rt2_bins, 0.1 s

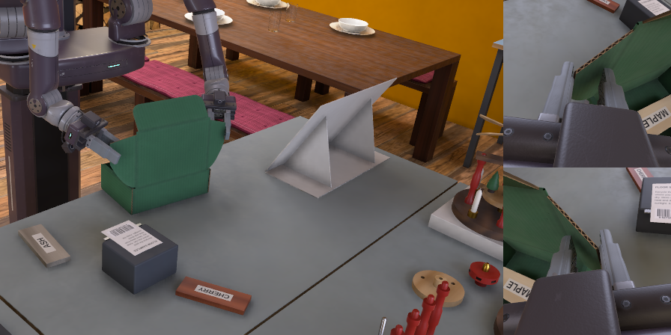R 523 -166 167, 85 37 -37, 39 -92 -1, 29. L 556 128 167, 73 -56 -38, -61 -79 1, 31. Base. Camera 1636 -946 845, -59 67 -45, 70 70 12

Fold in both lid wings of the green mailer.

0 125 131 128 128 127 112 183 124 126 128 128 128 145 183 128 128 128
